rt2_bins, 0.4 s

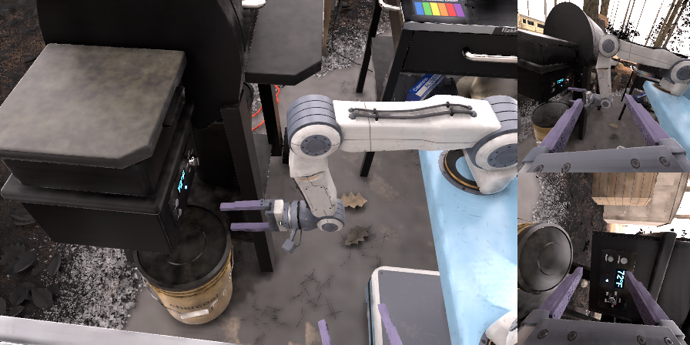R 781 -152 638, 98 0 -21, 21 0 98, 80. L 529 156 877, 22 -97 -14, -91 -26 33, 80. Camera 635 371 1484, 9 -62 -78, -99 -12 -2

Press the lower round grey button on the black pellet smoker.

0 124 128 128 129 130 128 1 128 128 128 128 128 128 0
